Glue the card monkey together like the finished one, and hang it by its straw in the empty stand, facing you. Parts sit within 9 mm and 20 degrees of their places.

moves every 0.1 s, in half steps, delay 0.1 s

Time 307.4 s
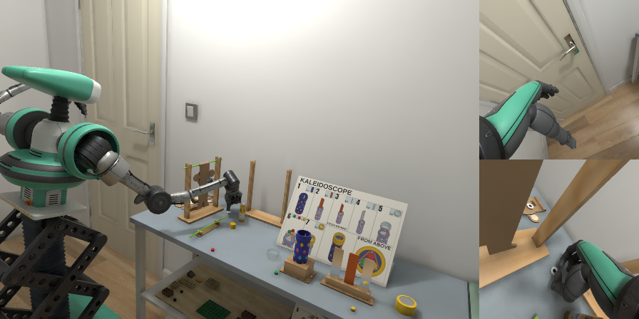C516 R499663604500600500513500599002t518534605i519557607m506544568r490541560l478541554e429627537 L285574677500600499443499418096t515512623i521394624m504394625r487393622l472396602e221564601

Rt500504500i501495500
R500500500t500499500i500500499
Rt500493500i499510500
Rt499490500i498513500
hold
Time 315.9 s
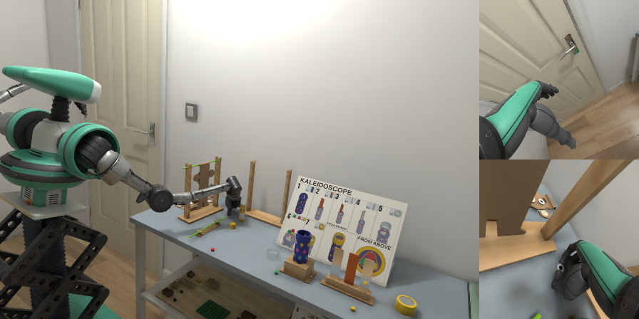C516 R499671603500600501500499600004t518536605i518565608m507545563r490543556l478542551e431626537 L285574677500600499443499418096t515512623i521394624m504394625r487393622l472396602e221564601

R498504490500510500500t501515492
R499504496502510500500t503517491
R500504498500510500500
R500504498500510500500
R500504498500510500500
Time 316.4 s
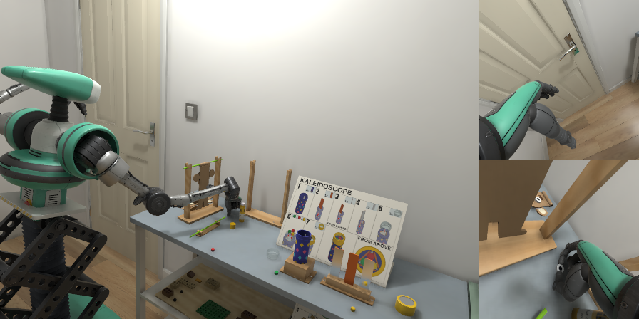C516 R499671601500600500508500600004t515535606i520563608m507545563r490543556l478542551e429628535 L285574677500600499443499418096t515512623i521394624m504394625r487393622l472396602e221564601

R500504498500510500500
R500504498500512500500
R500504498500512500500
hold
R500504498t505517491
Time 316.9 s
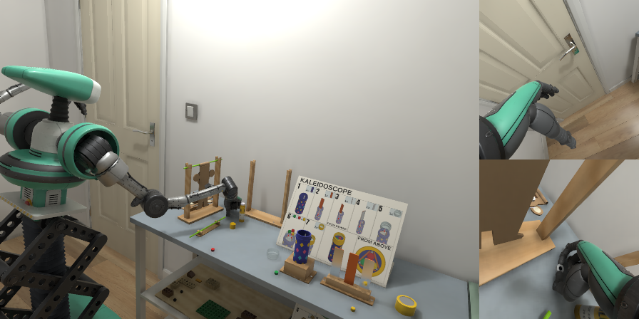C516 R499671601501600500518500598004t515535606i520563608m507545563r490543556l478542551e427631535 L285574677500600499443499418096t515512623i521394624m504394625r487393622l472396602e221564601

hold
hold
R500502500t505513494i501484491
R500500500t504510495i500487492
R500498500t503508497i498489494
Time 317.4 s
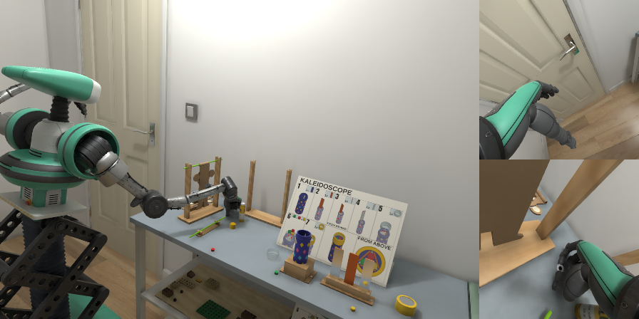C516 R499671601501600500519500598004t517534606i523563608m507545563r490543556l478542551e427631535 L285574677500600499443499418096t515512623i521394624m504394625r487393622l472396602e221564601

R500498500t503507497i497491494
R500496500t502505498i500494497
R500494500t500502499i500497499
R500494500t499502499i500498500m500500501r500500501l500500501
R500496500i500499500m500500503r500499502l500499502
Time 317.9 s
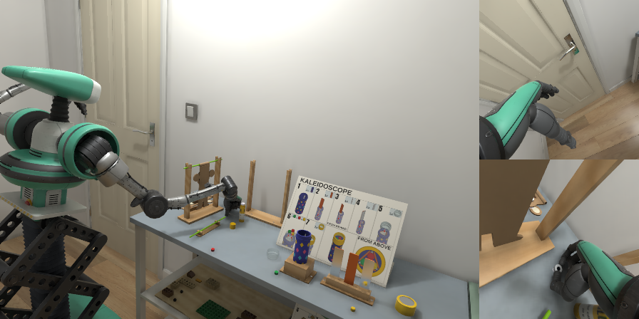C516 R499670601500600500519500598005t519533607i518562607m507545563r490543556l478542551e427631535 L285574677500600499443499418096t515512623i521394624m504394625r487393622l472396602e221564601

Rr500499503l501499502
Ri500498499m500499503l501499502
Rm500499502
Rr500500501
Rm500500501l500500501
R500498500m500500501
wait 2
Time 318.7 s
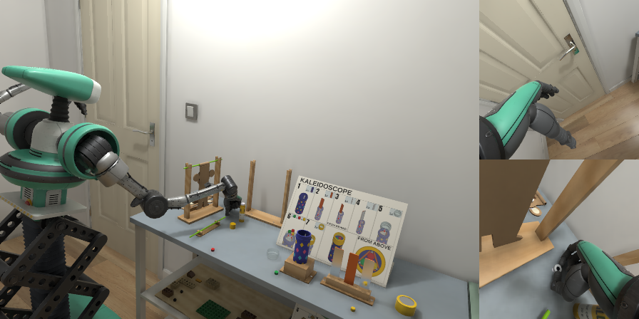C516 R499669601500600500519500598005t518533606i518562608m507544568r490542560l478541554e427631535 L285574677500600499443499418096t515512623i521394624m504394625r487393622l472396602e221564601

hold
R500498500
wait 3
R500504500
R500508500
hold
hold
